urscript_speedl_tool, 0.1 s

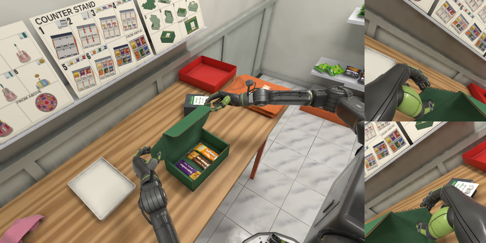R 88 630 734, -85 35 -38, -41 0 91, 27, tips 15 27 124, 24 68 125, 6 69 125, -10 40 66, -21 39 59. L -147 628 487, 33 35 88, 94 -1 -35, 26, tips 15 -27 124, 24 -68 125, 6 -69 124, -10 -40 66, -21 -39 59. Base. Camera 816, -4 70 72, 100 6 0

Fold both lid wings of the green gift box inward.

speedl(in_tool([0.000, 0.000, 0.000, 0.00, 0.00, 0.00]), a=5) # right
rq_move(202) # right
set_thumb([0.008, 0.012, -0.007]) # right
set_index([0.000, -0.023, 0.005]) # right
set_middle([0.000, -0.015, -0.005]) # right
set_ring([0.000, 0.000, 0.000]) # right
set_little([0.000, 0.000, 0.000]) # right
speedl(in_tool([0.000, 0.000, 0.000, 0.00, 0.00, 0.00]), a=5) # left
rq_move(201) # left
set_thumb([0.000, 0.000, 0.000]) # left
set_index([0.000, 0.000, 0.000]) # left
set_middle([0.000, 0.000, 0.000]) # left
set_ring([0.000, 0.000, 0.000]) # left
set_little([0.000, 0.000, 0.000]) # left
set_base([0.000, 0.000, 0.00])
